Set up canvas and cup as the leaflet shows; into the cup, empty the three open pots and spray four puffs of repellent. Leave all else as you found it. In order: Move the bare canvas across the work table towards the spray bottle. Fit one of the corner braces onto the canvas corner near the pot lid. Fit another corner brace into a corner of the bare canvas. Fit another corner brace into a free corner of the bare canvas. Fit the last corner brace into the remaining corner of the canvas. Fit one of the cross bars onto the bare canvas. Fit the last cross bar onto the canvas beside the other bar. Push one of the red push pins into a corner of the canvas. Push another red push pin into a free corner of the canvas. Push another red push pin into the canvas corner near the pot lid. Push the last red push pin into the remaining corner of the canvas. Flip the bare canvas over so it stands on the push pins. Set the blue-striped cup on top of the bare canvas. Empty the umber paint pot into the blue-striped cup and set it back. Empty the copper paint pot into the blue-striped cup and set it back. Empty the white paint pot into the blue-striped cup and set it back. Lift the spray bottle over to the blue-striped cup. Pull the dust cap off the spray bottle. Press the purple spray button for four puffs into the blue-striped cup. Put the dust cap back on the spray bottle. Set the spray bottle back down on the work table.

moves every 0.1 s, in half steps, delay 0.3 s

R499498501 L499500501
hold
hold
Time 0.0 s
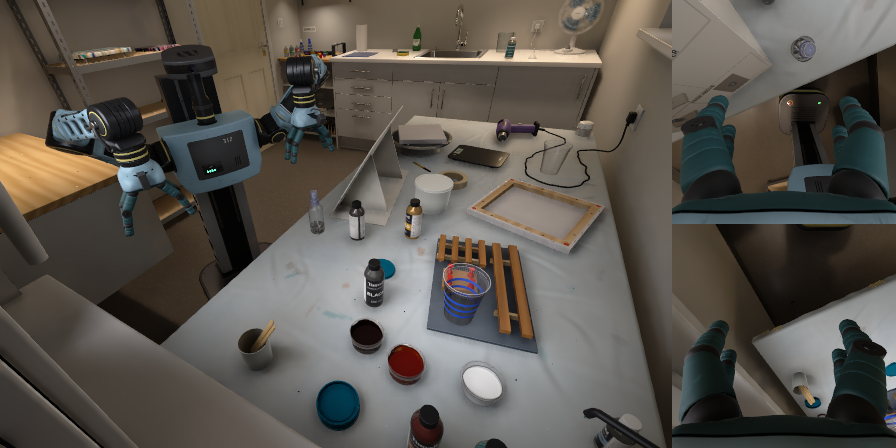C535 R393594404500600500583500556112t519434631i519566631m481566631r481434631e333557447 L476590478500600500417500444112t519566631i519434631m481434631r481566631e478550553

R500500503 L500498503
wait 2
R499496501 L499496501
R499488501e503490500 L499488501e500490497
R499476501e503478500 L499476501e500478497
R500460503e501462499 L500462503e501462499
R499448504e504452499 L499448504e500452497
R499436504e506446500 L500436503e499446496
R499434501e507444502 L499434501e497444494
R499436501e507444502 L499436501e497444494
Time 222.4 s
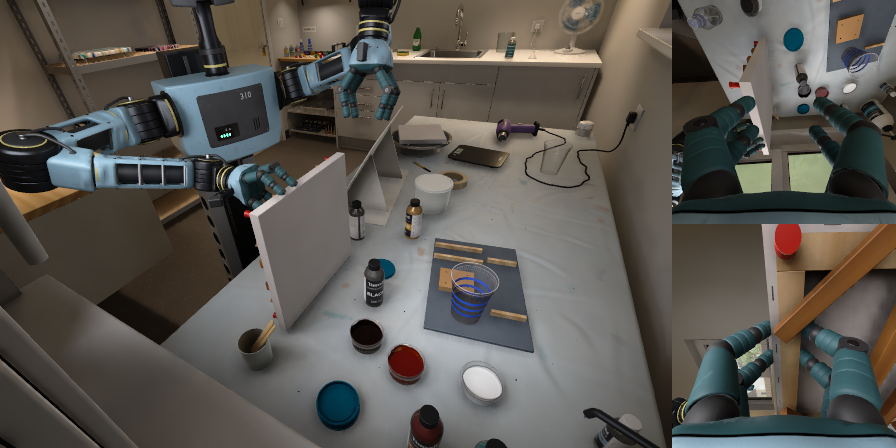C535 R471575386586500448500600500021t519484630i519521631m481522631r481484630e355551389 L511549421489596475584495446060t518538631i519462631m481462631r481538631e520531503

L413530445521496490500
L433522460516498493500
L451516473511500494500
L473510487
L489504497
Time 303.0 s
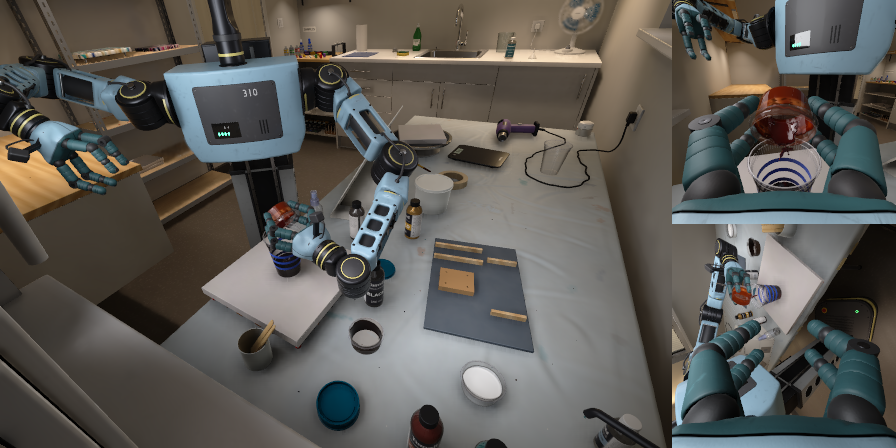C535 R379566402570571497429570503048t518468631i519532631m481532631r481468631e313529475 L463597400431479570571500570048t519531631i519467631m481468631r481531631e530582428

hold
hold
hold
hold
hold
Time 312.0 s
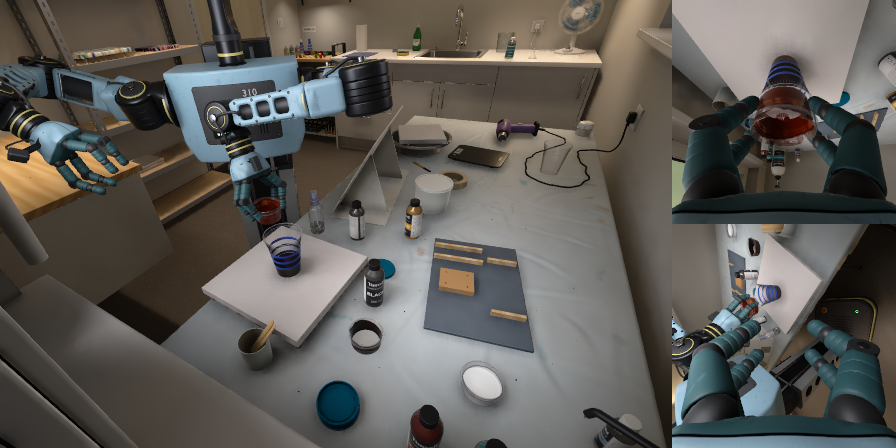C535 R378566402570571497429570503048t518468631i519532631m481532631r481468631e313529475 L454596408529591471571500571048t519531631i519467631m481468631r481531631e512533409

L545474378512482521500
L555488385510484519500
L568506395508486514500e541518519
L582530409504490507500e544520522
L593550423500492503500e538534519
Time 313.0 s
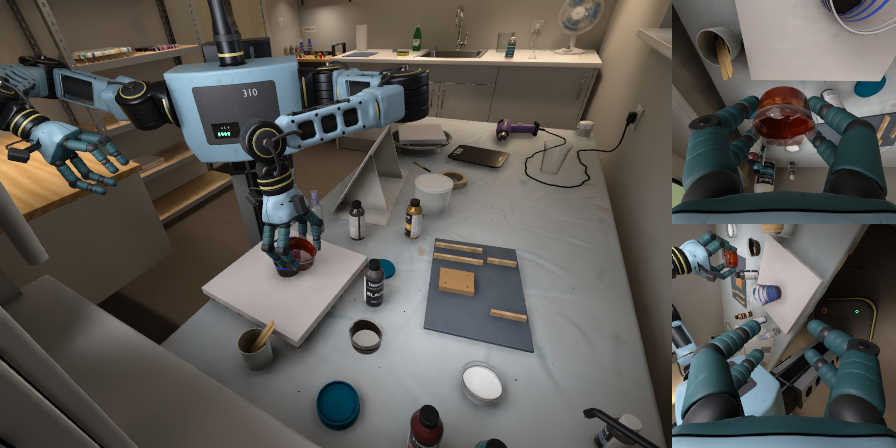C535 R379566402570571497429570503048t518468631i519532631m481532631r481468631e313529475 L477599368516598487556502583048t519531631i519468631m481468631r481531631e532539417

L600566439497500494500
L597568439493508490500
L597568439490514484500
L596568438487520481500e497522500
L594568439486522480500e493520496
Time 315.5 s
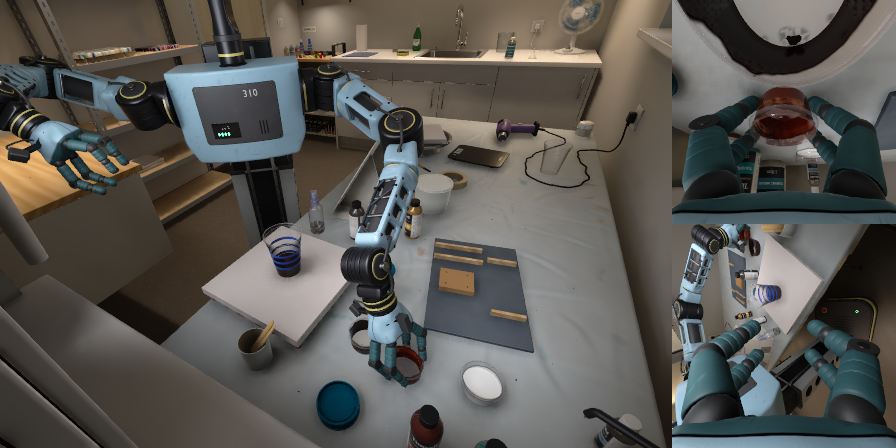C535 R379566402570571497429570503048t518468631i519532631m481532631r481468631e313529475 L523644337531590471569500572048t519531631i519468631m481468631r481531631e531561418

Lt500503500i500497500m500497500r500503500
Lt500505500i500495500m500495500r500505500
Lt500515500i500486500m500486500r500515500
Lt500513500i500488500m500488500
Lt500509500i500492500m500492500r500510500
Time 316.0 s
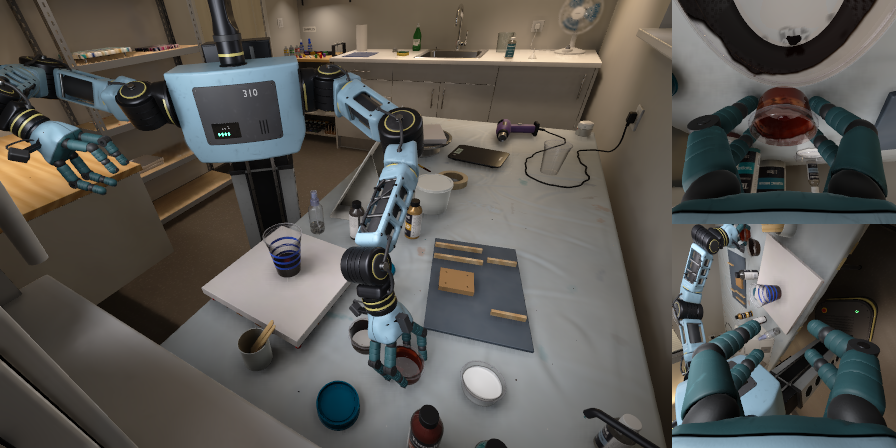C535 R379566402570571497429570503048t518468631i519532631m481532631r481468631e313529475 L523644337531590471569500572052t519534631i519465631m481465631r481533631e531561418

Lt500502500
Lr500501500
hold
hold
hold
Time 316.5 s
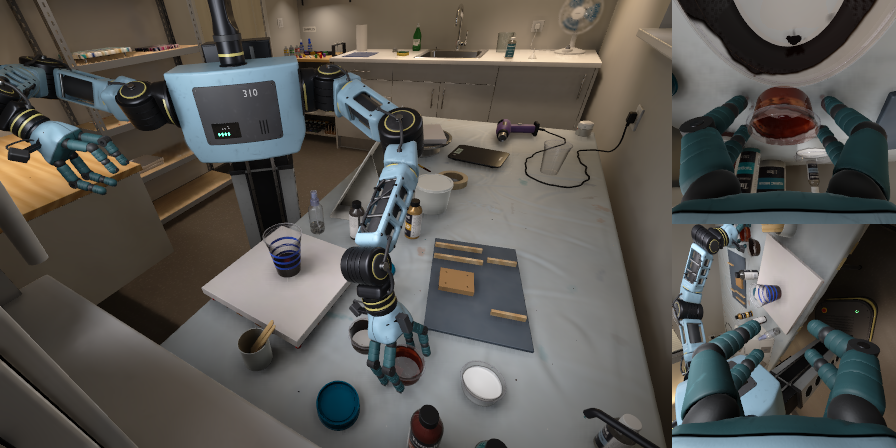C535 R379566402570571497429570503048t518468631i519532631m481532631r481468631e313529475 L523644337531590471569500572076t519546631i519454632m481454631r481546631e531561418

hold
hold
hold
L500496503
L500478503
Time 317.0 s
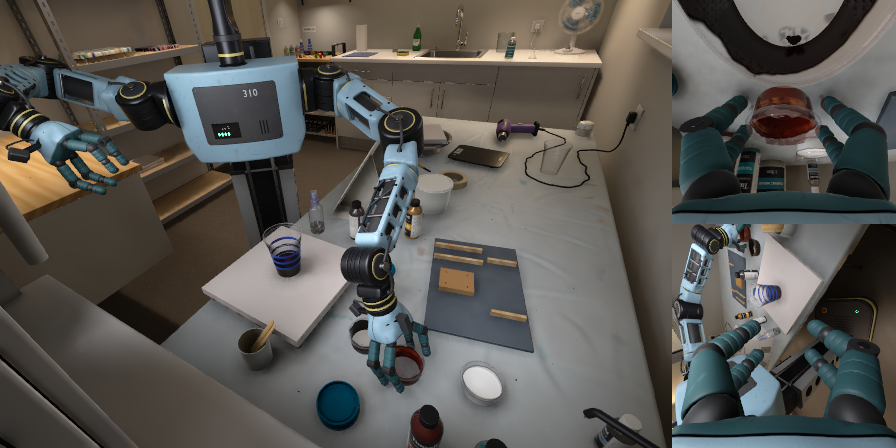C535 R379566402570571497429570503048t518468631i519532631m481532631r481468631e313529475 L523644337531590471569500572076t519546631i519454632m481454631r481546631e531561418

L503454503
L516428502501502501500
L531412500504508501500
L565422498510518502500e532458519
L593442495516528502500
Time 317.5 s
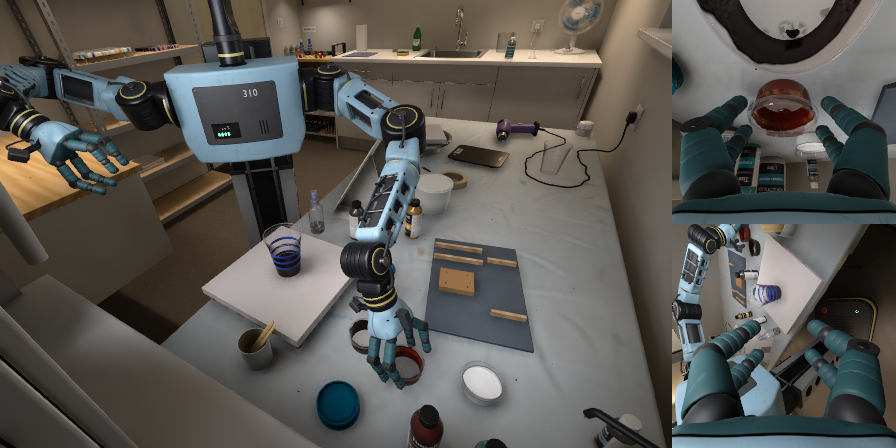C535 R379566402570571497429570503048t518468631i519532631m481532631r481468631e313529475 L523639337531590470569500572076t519546631i519454632m481454631r481546631e533559418

L613464484514536497500
L616478473510538493500
L604488460499530493500
L584496454490522498500
L561500457484512504500
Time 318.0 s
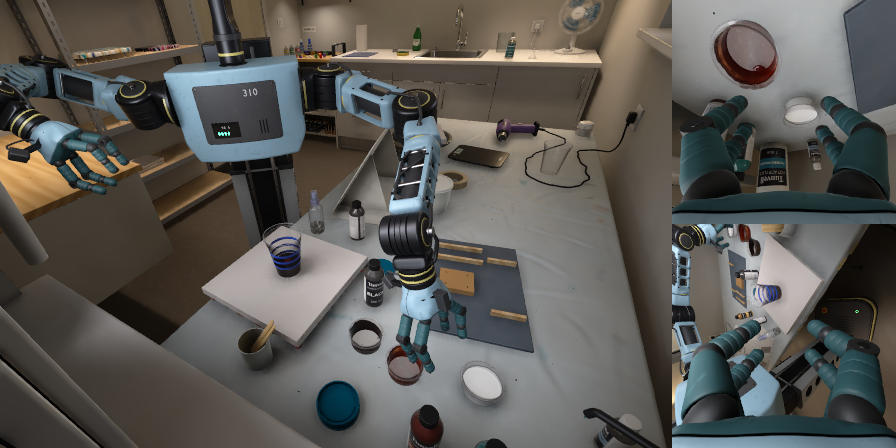C535 R379566402570571497429570503048t518468631i519532631m481532631r481468631e313529475 L539627336526593473580495560076t519546631i519454632m481454631r481546631e539552422

L543502467486506505500
L524502479490502504500
hold
hold
hold
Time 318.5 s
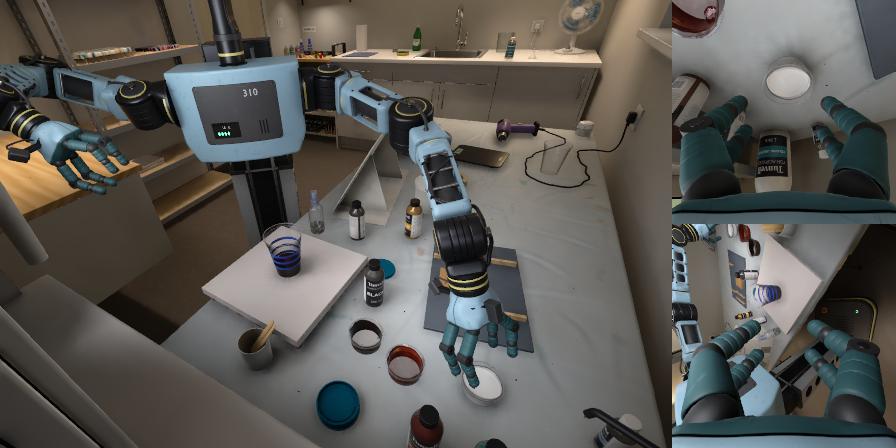C535 R379566402570571497429570503048t518468631i519532631m481532631r481468631e313529475 L554626327521591465587499549076t519546631i519454632m481454631r481546631e536556420

L500498503
hold
hold
hold
L499498501
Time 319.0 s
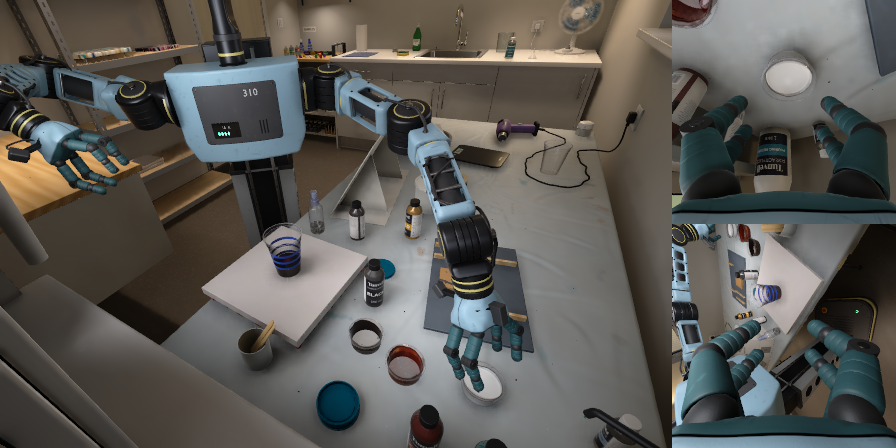C535 R379566402570571497429570503048t518468631i519532631m481532631r481468631e313529475 L554626326521591463587500549076t519546631i519454632m481454631r481546631e535557420

hold
hold
hold
L500498503
R500498503e499508496 L500496503e503500500
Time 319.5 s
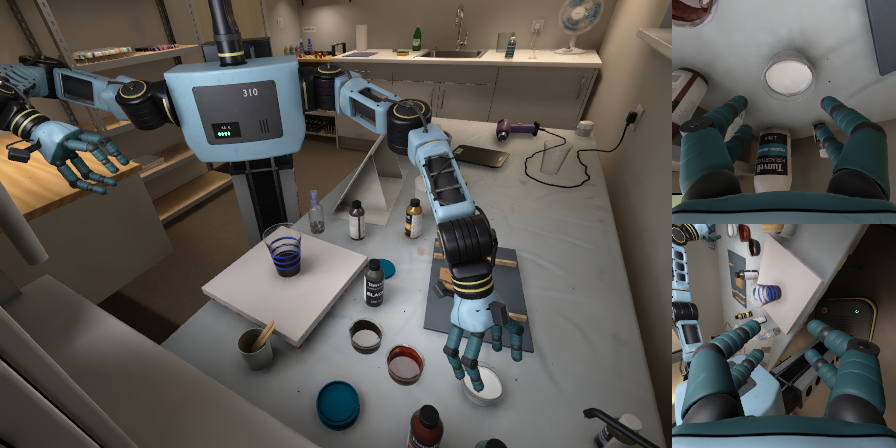C535 R379566402570571497429570503048t518468631i519532631m481532631r481468631e313529475 L554626326521591463587500549076t519546631i519454632m481454631r481546631e535557420

Re499518496 Le506504503
Re497530494 Le508510503
Re497538494 Le510518504
Re497544491 Le510522504
Re497544491 L500500503e508522506
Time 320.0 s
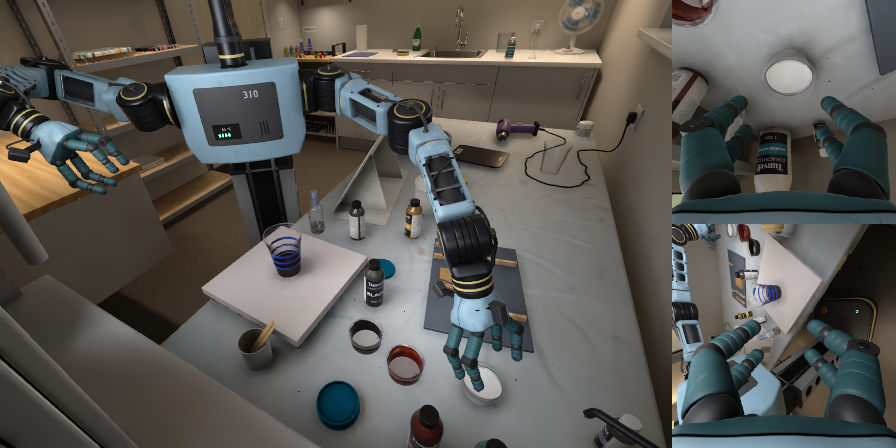C535 R379566402570571497429570503048t518468631i519532631m481532631r481468631e313529475 L554626326521591463587500549076t519546631i519454632m481454631r481546631e536557420

Re496538490 Le506520503
R500500503
hold
hold
hold
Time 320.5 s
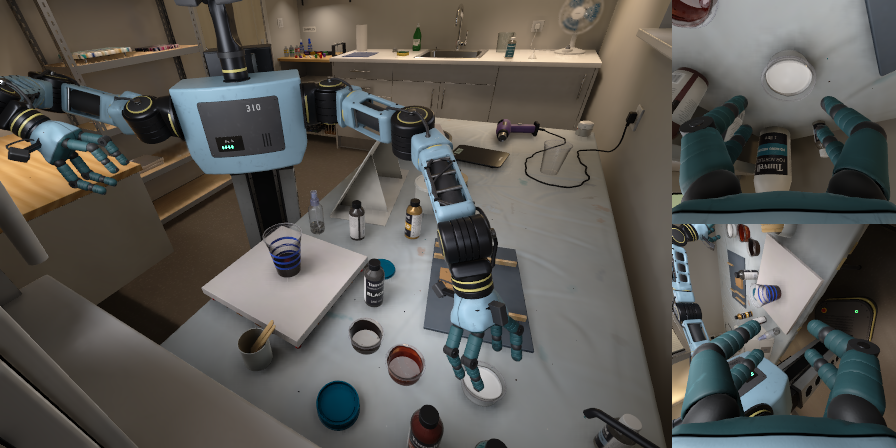C535 R379566402570571497429570503048t518468631i519532631m481532631r481468631e312538475 L554626326521591463587500549076t519546631i519454632m481454631r481546631e538560421

L501518504
L503538509
L504556510
L507562510
L504558507
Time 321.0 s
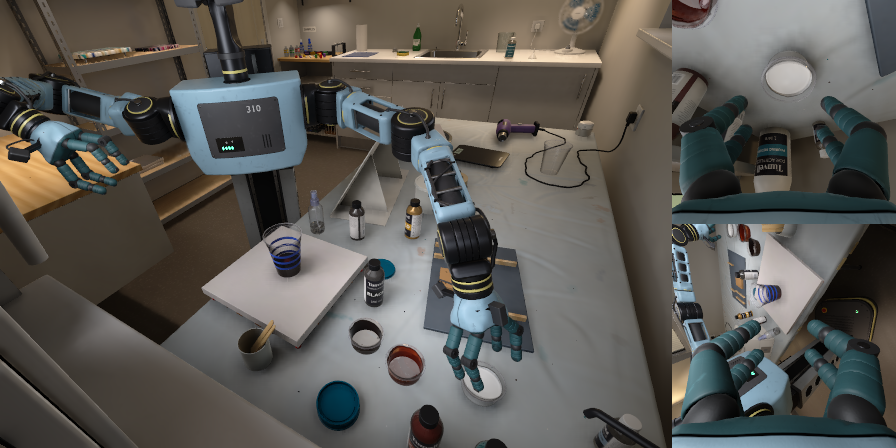C535 R379566402570571497429570503048t518468631i519532631m481532631r481468631e312539474 L554627326521591463587500549076t519546631i519454632m481454631r481546631e538561421

L503550506497502500500
L501540504
L500534503
L500524503500500500500
L499518501
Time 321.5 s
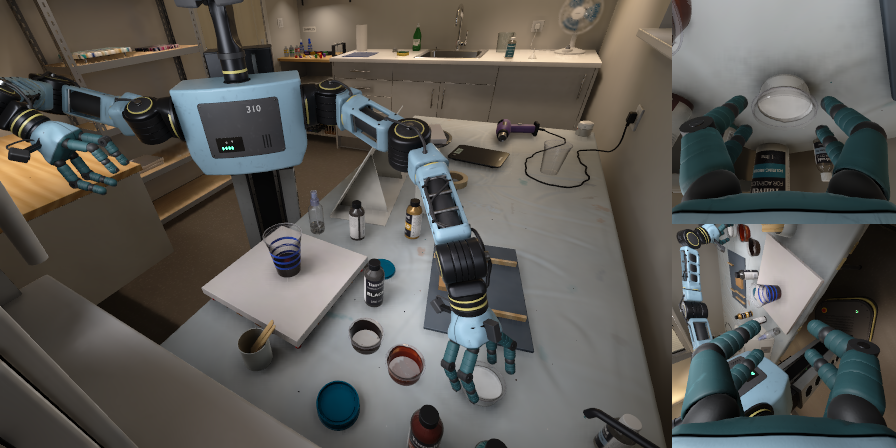C535 R379566402570571497429570503048t518468631i519532631m481532631r481468631e312539474 L555639327520591463587500549076t519546631i519454632m481454631r481546631e536567421

hold
hold
L500500503
hold
R501498501
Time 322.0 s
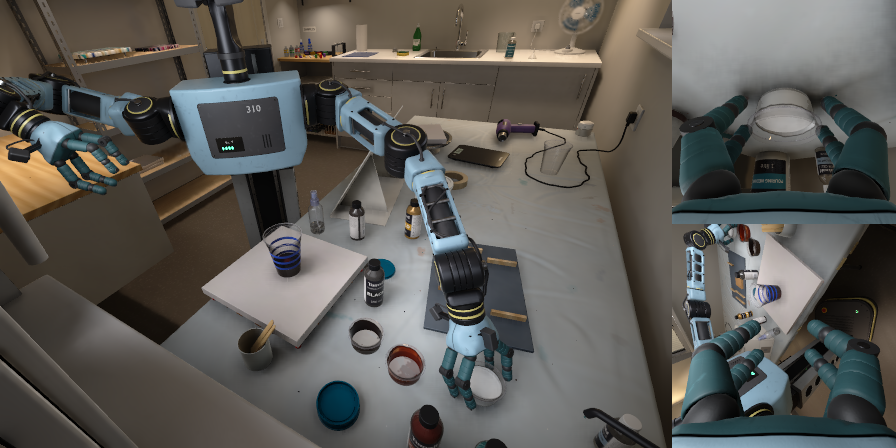C535 R379566402570571497429570503048t518468631i519532631m481532631r481468631e312539474 L555644327520591463588500548076t519546631i519454632m481454631r481546631e534570420

hold
hold
Lt500495500i500504500m500504500r500495500
hold
Lt500495500m500504500
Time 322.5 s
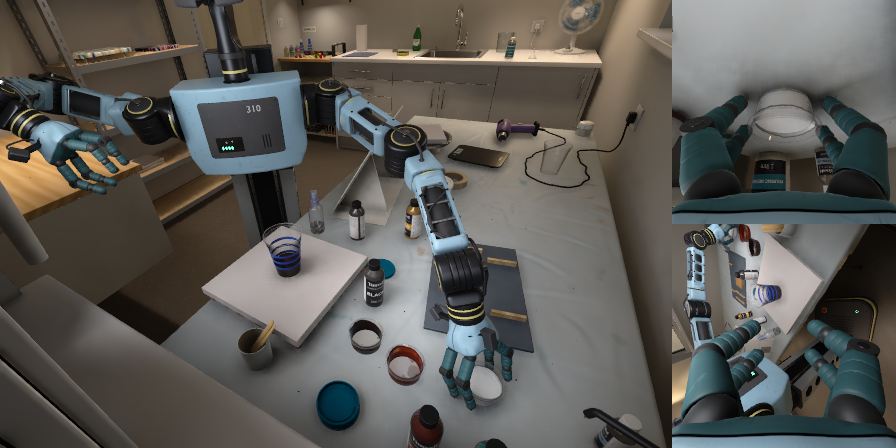C535 R379566402570571497429570503048t518468631i519532631m481532631r481468631e312539474 L555644327520591463587500548076t519546631i519454632m481454631r481546631e534570420

R500500503 Lt500495500i500504500m500504500r500495500
Lt500495500i500504500m500505500r500495500
Lt500495500i500504500r500495500
Lt500495500i500504500m500505500r500495500
Lt500495500i500504500m500505500r500495500
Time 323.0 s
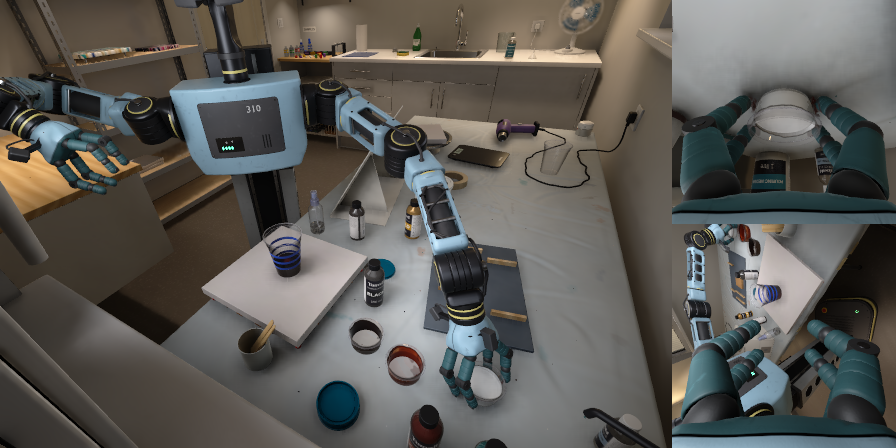C535 R379566402570571497429570503048t518468631i519532631m481532631r481468631e312539474 L555644327520591463587500548065t519540631i519458632m481459631r481541631e534570420

Lt500495500i500505500m500505500r500495500
Lt500495500m500500499r500500499
Lt500501500i500505500r500501500
Lt500501500i500501500
Lt500497500i500505499m500507500r500494500
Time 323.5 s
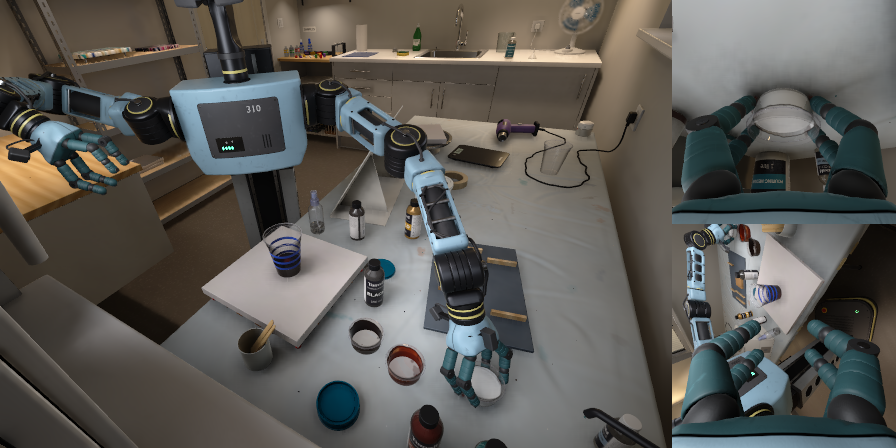C535 R379566402570571497429570503048t518468631i519532631m481532631r481468631e312539474 L555644327520591463587500548054t519534631i519464632m481463631r481536631e534570420

Lt500491498i500510498m500511499r500488498
Lm500511499
Lt500492499
Lt500494499i500509499m500510499r500491499
hold
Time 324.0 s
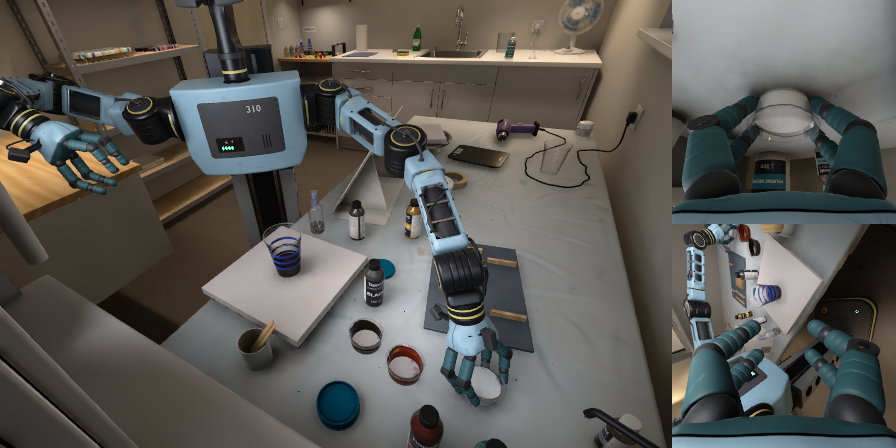C535 R379566402570571497429570503048t518468631i519532631m481532631r481468631e312539474 L555644327520591463587500548050t519532631i519466631m481464631r481534631e534570420

hold
L500456503
L500420503
L500404503
L499422504
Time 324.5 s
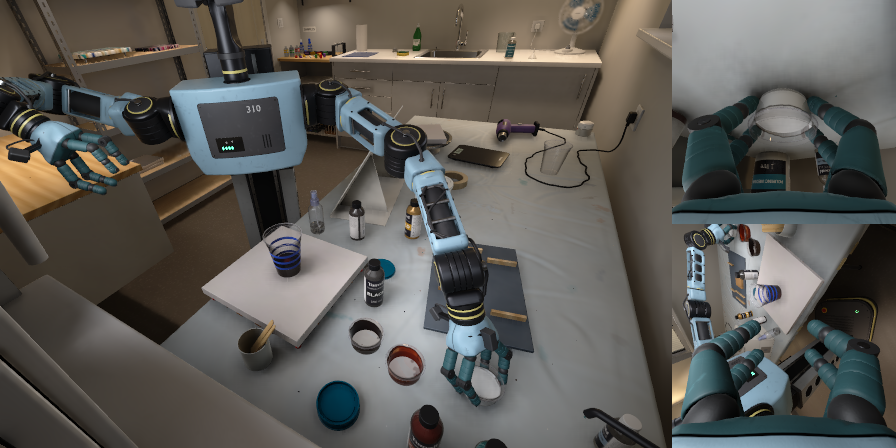C535 R379566402570571497429570503048t518468631i519532631m481532631r481468631e312539474 L555643327520591463587500548047t519531630i519467631m481466631r481533631e535570420

L500452503
hold
hold
hold
hold
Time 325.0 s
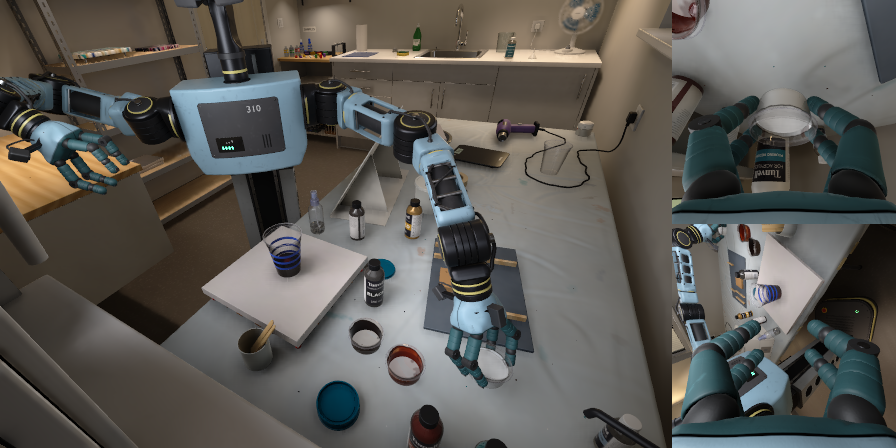C535 R379566402570571497429570503048t518468631i519532631m481532631r481468631e312539474 L555629327520590463587500548047t519531630i519467631m481466631r481533631e539563423

R500494503 L500494503e497490494
R500482503e500486497 L500480503e497476497
R500464503e499470496 L499462501e497462497
R500450503e500452497 L499448501e499450499
R500448503e500448497 L499446504e497450497
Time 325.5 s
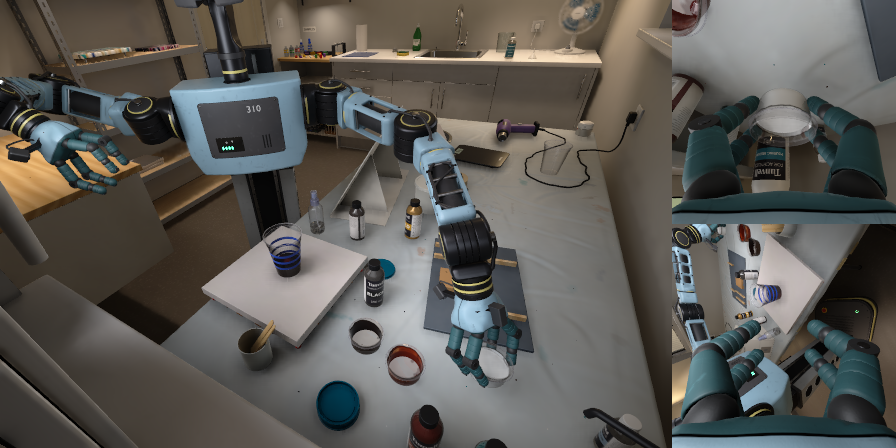C535 R379565402570571497429570503048t518468631i519532631m481532631r481468631e312539474 L555628327520591463587500548047t519530630i519468631m481466631r481533631e539563423

R500458503e500454497 L500456503e497456497
R500474503 L500474503
hold
hold
hold
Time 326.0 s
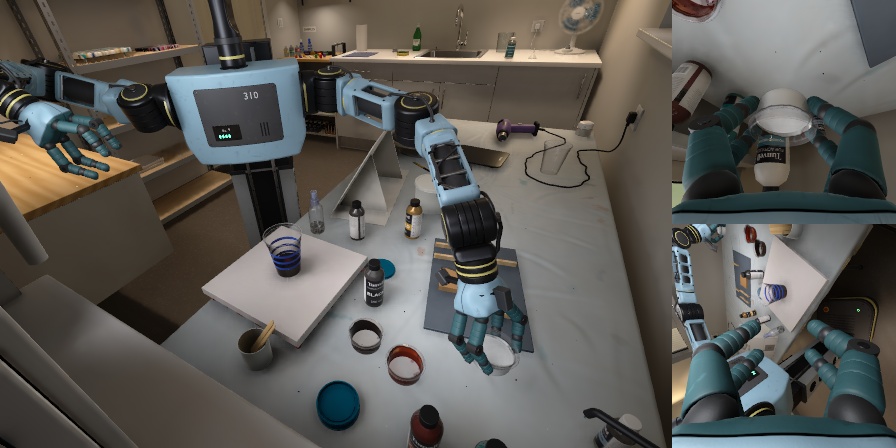C535 R379556402570571497429570503048t518468631i519532631m481532631r481468631e312531474 L555619327520590463587500548047t519530630i519468631m481466631r481533631e540553423

hold
L483492514500494500500
L461486526500490500500
L434476544500482500500
L413468557500480500500
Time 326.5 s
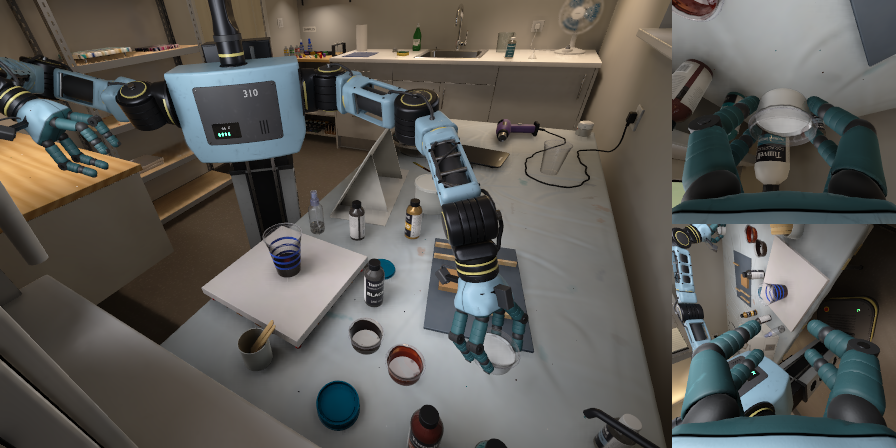C535 R379556402570571497429570503048t518468631i519532631m481532631r481468631e312529474 L555619327520591463587500549047t519530630i519468631m481466631r481533631e539552422

L399462562
L393458562500496500500
L392454561500508500500
L392452558501518501500
L392450558501522501500e510476513
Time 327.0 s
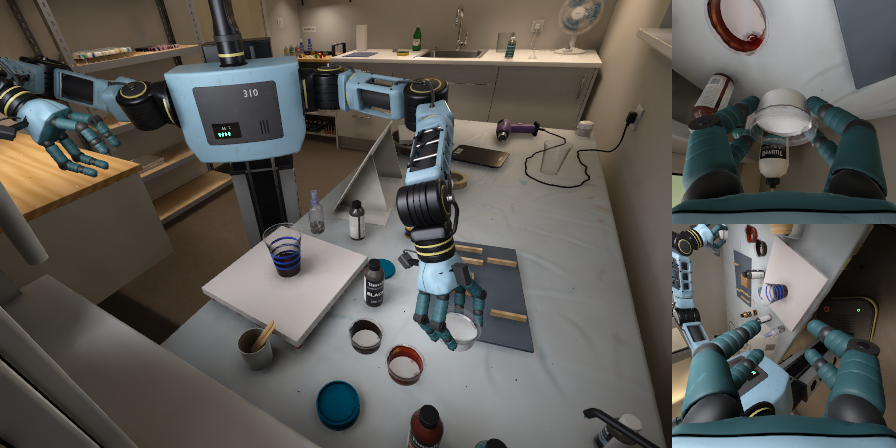C535 R379556402570571497429570503048t518468631i519532631m481532631r481468631e312529474 L540613336525590465582500558047t519530630i519468631m481466631r481533631e545548428

L392450558501526501500e506474509
L392454561503526500500e503474506
L393458565503526500500e501478504
L396468571501514501500
L397476578501500501500
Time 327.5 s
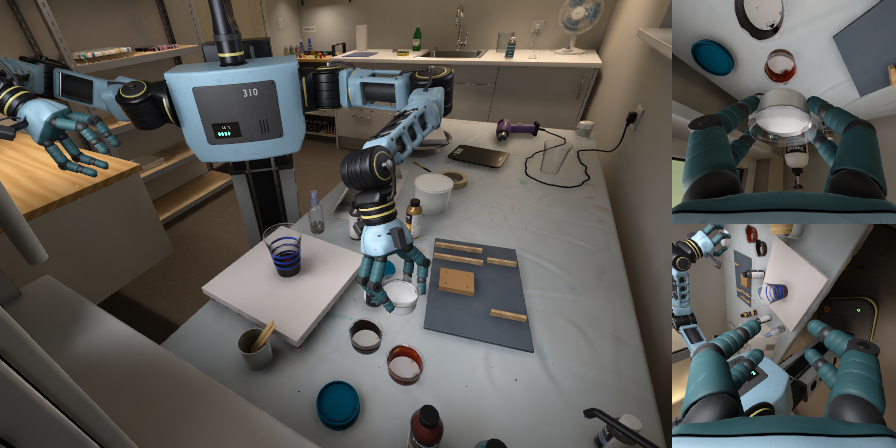C535 R379556402570571497429570503048t518468631i519532631m481532631r481468631e312529474 L518604348520590462588500547047t519530630i519468631m481466631r481533631e549543432

L400486586501488501500
L403494592501482501500
L405498595500480500500
L408500595500480500500e462490459
L410500596500480500500
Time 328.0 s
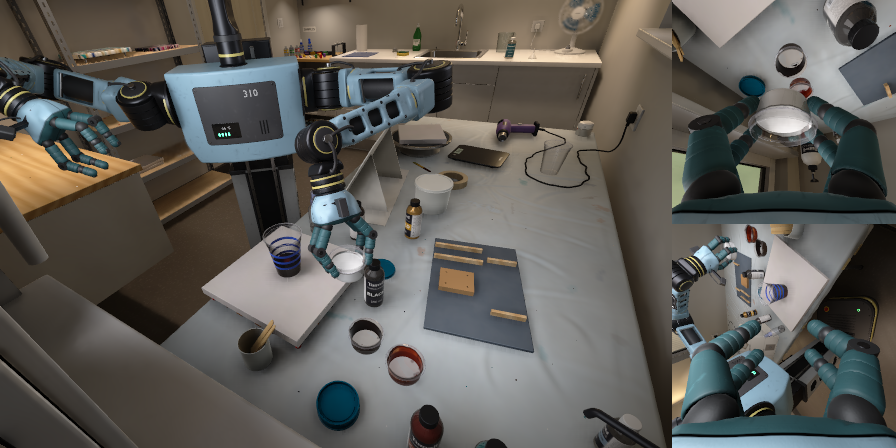C535 R379556402570571497429570503048t518468631i519532631m481532631r481468631e312529474 L496598364518590461590500543047t519530630i519468631m481466631r481533631e548539431

L410500596503480500500
L408502598503480500500
L408502598503480500500
L407502596501480501500e409498441
L410500594501480501500e397478446
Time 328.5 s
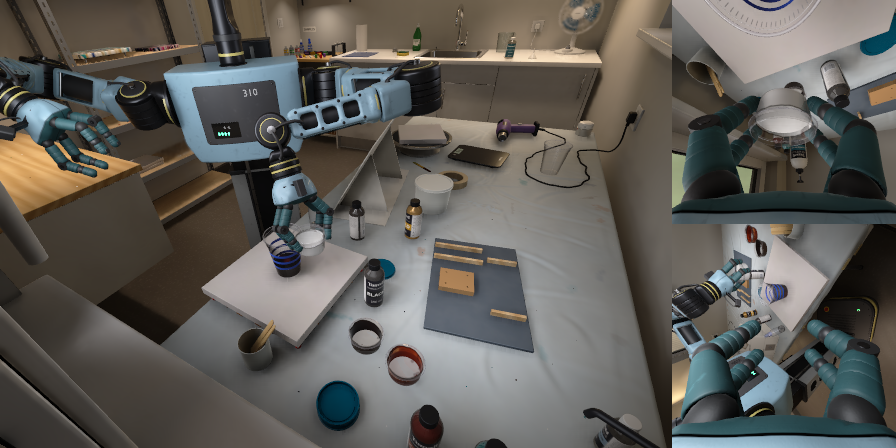C535 R379556402570571497429570503048t518468631i519532631m481532631r481468631e312529474 L478598383524590464583500556047t519530630i519468631m481466631r481533631e539538423

L418500588501482501500e396466456
L428500578500484500500e400458466
L446500562500488500500e420468478
L461500543501490501500e442482487
L478500527501494501500
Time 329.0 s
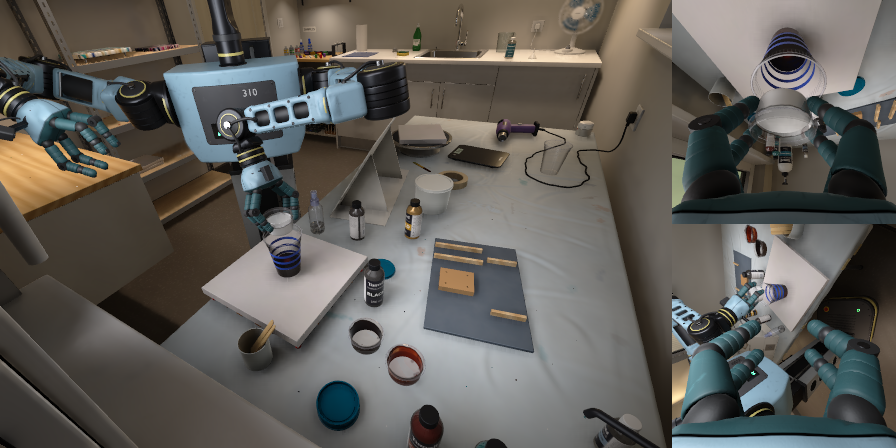C535 R379556402570571497429570503048t518468631i519532631m481532631r481468631e312529474 L460599402528590468575500566047t519530630i519468631m481466631r481533631e521536411

hold
hold
hold
hold
L500496503506500506500
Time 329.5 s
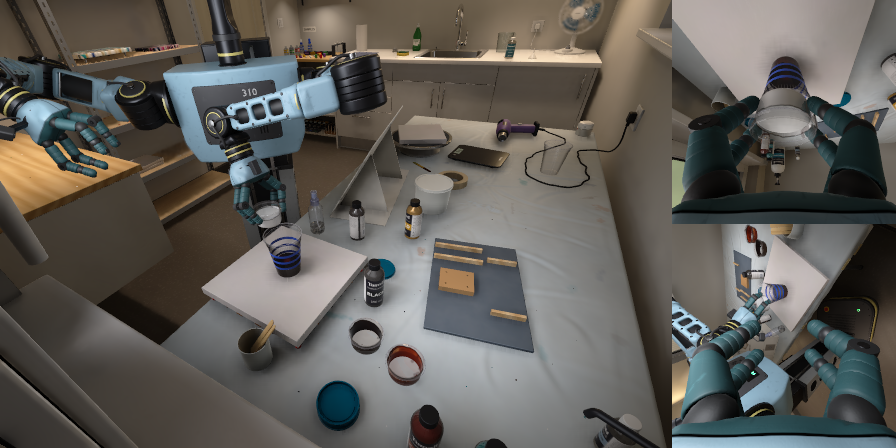C535 R379556402570571497429570503048t518468631i519532631m481532631r481468631e312529474 L453599409530590470571500571047t519530630i519468631m481466631r481533631e509532408

L501494501511500511500
L503490503520500520500
L506486503527500527500
L506486503531500531500
L504486501532500533500
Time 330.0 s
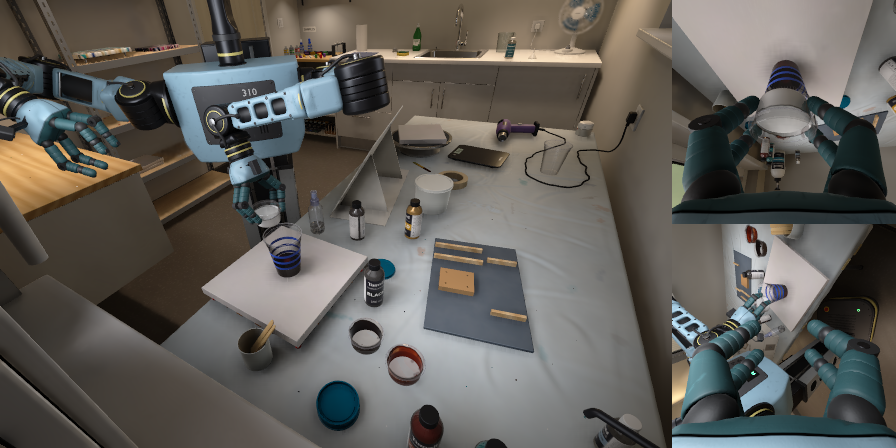C535 R378556402570571497429570503048t518468631i519532631m481532631r481468631e312529474 L453599409527593473571500571047t519530630i519468631m481466631r481533631e510532408

L506488500532500533500
L504488499534500534500t500493500i500510499m500510499r500489499
L506490497534500534500
L506490497534500534500
L507492499532500533500t500493499i500511498m500511499r500489498
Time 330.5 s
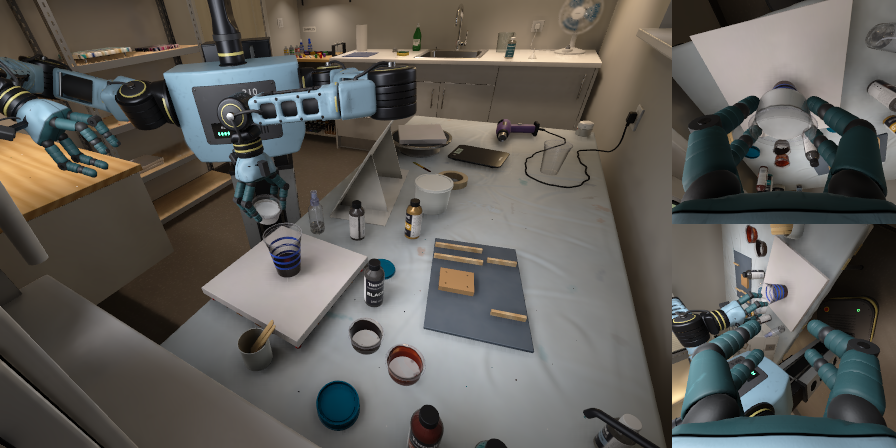C535 R379556402570571497429570503048t518468631i519532631m481532631r481468631e312529474 L453596410505600495571500570047t519530630i519468631m481466631r481533631e525537413

L507494496532500533500
L507496496532500533500
L509496494532500533500
L510498493532500533500
L513498493532498533500
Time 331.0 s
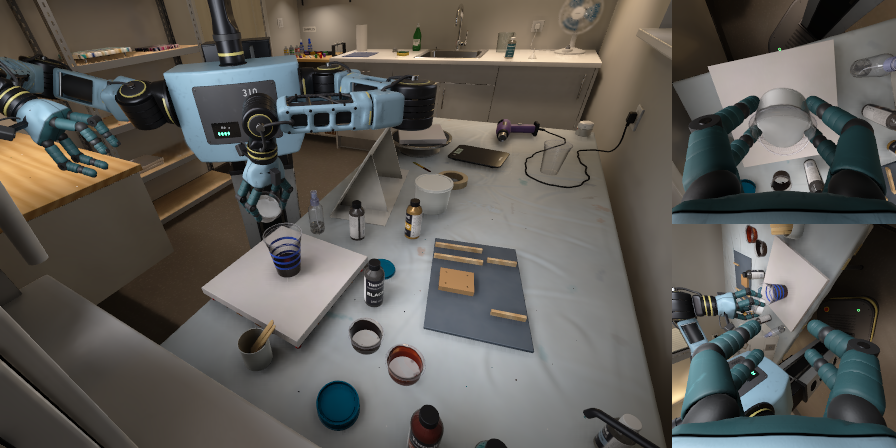C535 R379556402570571497429570503048t518468631i519532631m481532631r481468631e312529474 L453594409482596519571500570046t519530631i519468631m481467631r481532631e536545419

L511500492534498534500
L511502492534500534500
L511504492534500534500e510532516
L513506490532500533500
L513506490532500533500
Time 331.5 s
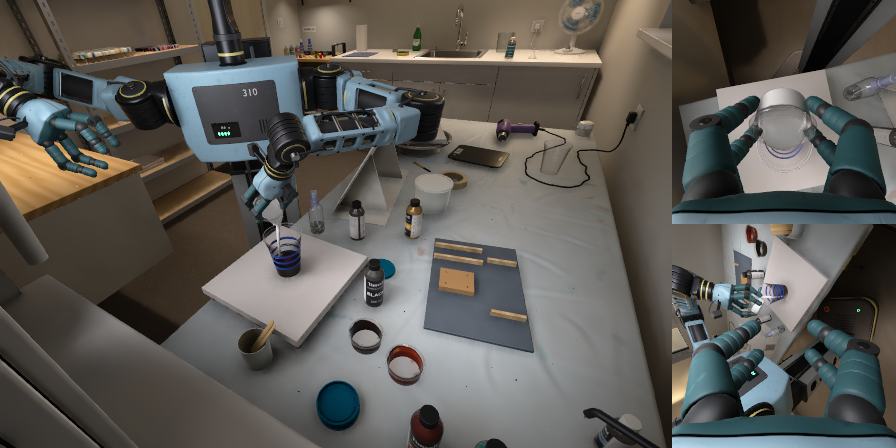C535 R379556402570571497429570503048t518468631i519532631m481532631r481468631e312529474 L455594408460582541571500571045t519530631i519468631m481467631r481532631e542553425

L514508489532500533500
L514508489532500533500
L514510489532500533500
L516508490532500533500
L514504489532500533500
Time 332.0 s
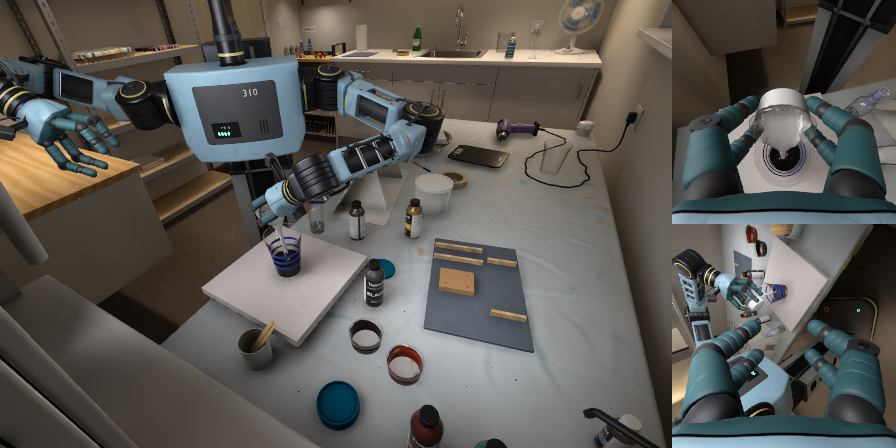C535 R379556402570571497429570503048t518468631i519532631m481532631r481468631e312529474 L457595406443558558571500570045t519530631i519468631m481467631r481532631e543560427

L514502489532500533500
L514502489532500533500
L513502490532500533500
L513502490532498533500
L513502490532500533500
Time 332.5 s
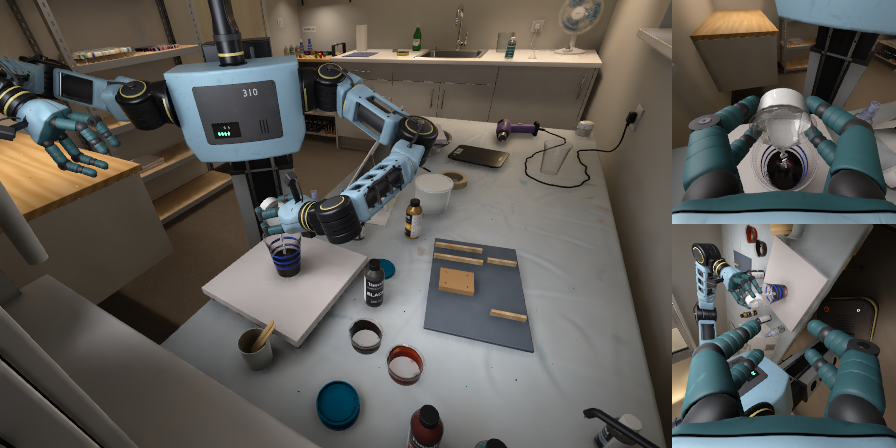C535 R379556402570571497429570503048t518468631i519532631m481532631r481468631e312529474 L459595403433528568571500570045t519530631i519468631m481467631r481532631e540568428

L513504490532500533500
L510504493529500530500
L509504494527500527500
L506504497520500520500e473536504
L506502500514500514500
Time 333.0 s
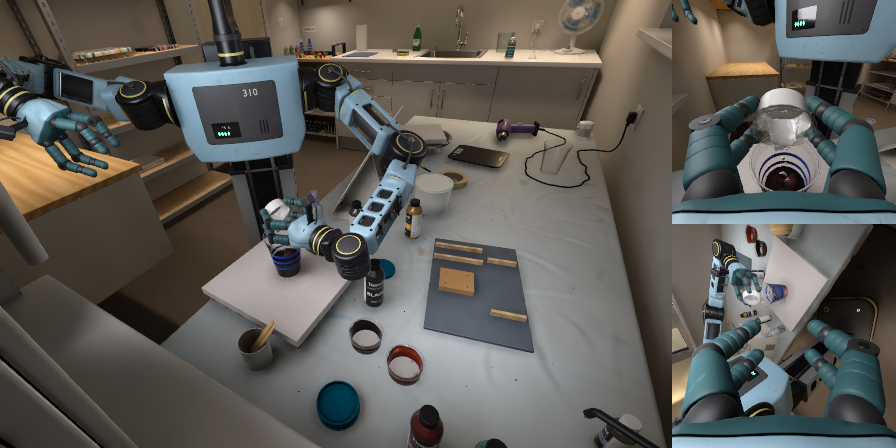C535 R379556402570571497429570503048t518468631i519532631m481532631r481468631e312529474 L462595401430496571571500570045t519530631i519468631m481467631r481532631e535576428

L504502501508500509500
hold
hold
hold
hold
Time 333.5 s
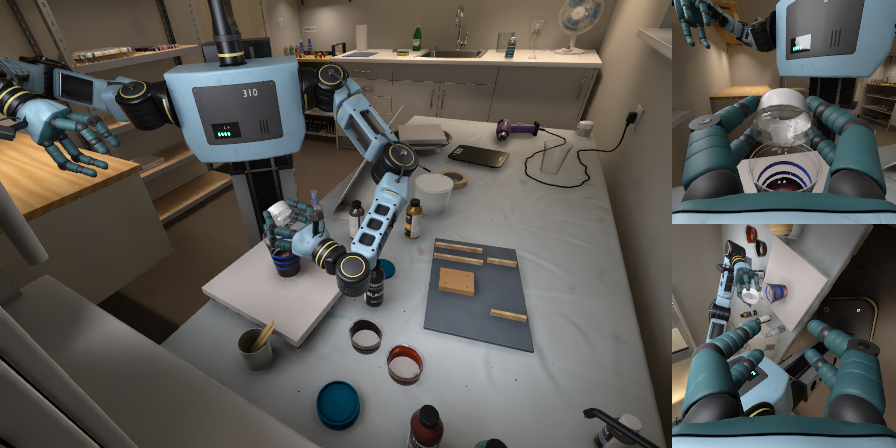C535 R379556402570571497429570503048t518468631i519532631m481532631r481468631e312529474 L463595400431478569571500571045t519530631i519468631m481467631r481532631e530583428

hold
hold
hold
hold
hold
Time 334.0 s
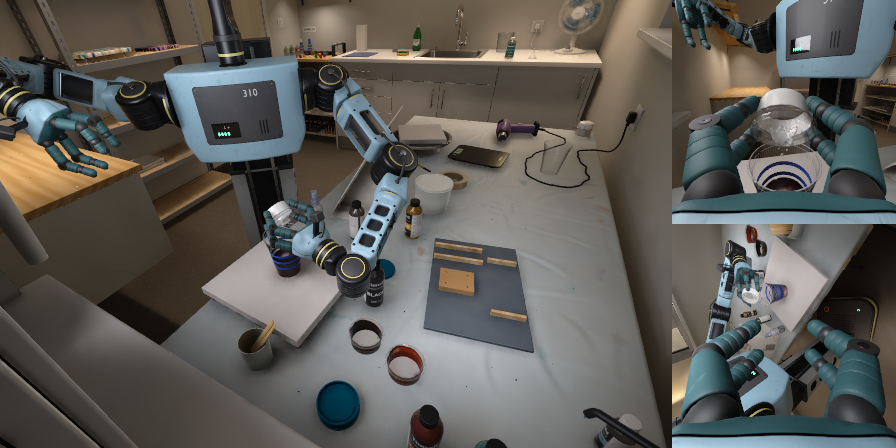C535 R379556402570571497429570503048t518468631i519532631m481532631r481468631e312529474 L463595400431478569571500571045t519530631i519468631m481467631r481532631e530583428

hold
hold
hold
hold
hold
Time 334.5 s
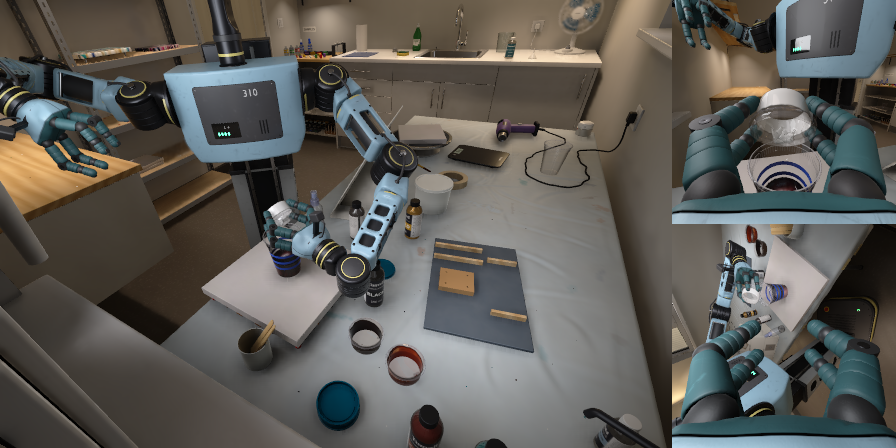C535 R379556402570571497429570503048t518468631i519532631m481532631r481468631e312529474 L463595400431478569571500571045t519530631i519468631m481467631r481532631e530583428

hold
hold
hold
hold
hold
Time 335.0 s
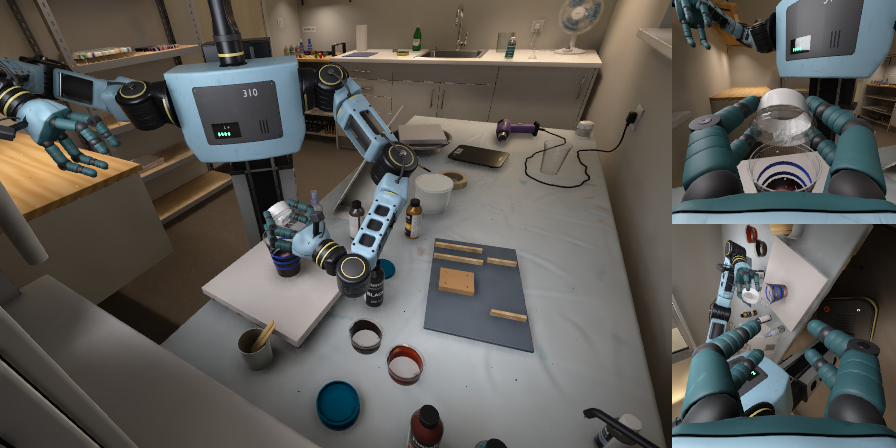C535 R379556402570571497429570503048t518468631i519532631m481532631r481468631e312529474 L463595400431478569571500571045t519530631i519468631m481467631r481532631e530583428

hold
hold
hold
hold
hold
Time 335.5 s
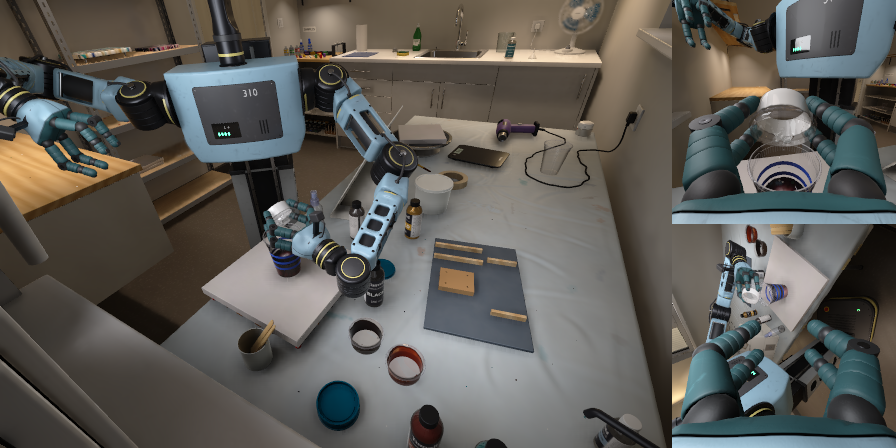C535 R379556402570571497429570503048t518468631i519532631m481532631r481468631e312529474 L463595400431478569571500571045t519530631i519468631m481467631r481532631e530583428

hold
hold
hold
hold
hold
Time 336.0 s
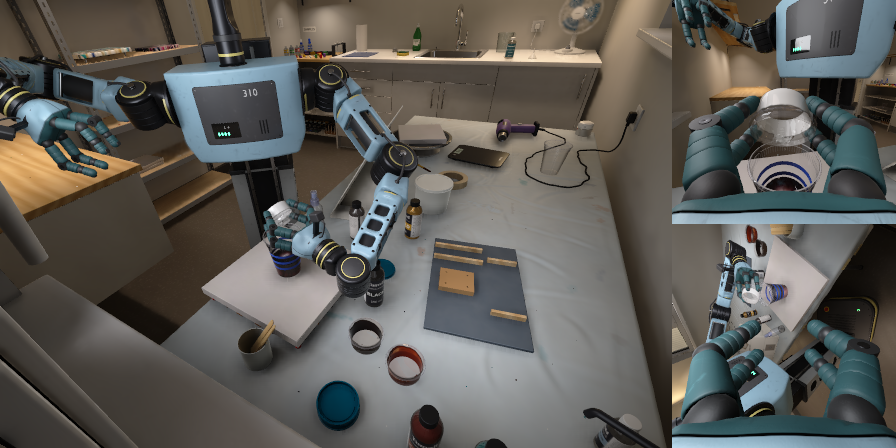C535 R379556402570571497429570503048t518468631i519532631m481532631r481468631e312529474 L463595400431478569571500571045t519530631i519468631m481467631r481532631e530583428

hold
hold
hold
hold
hold
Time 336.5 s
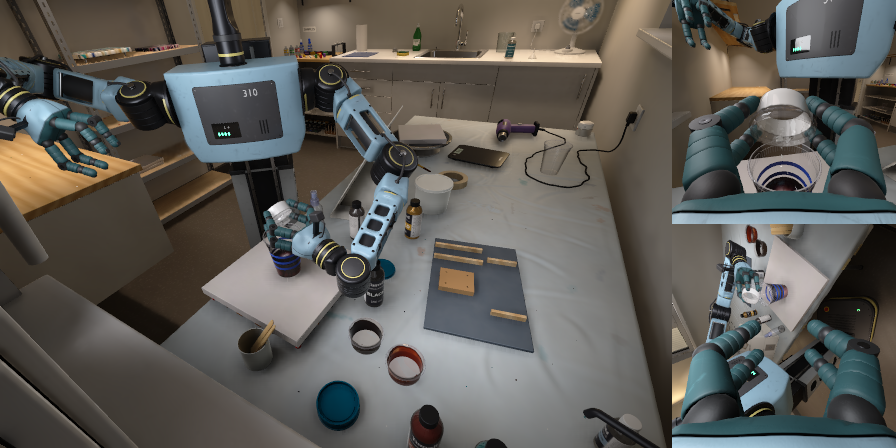C535 R379556402570571497429570503048t518468631i519532631m481532631r481468631e312529474 L463595400431478569571500571045t519530631i519468631m481467631r481532631e530583428

hold
hold
hold
hold
hold
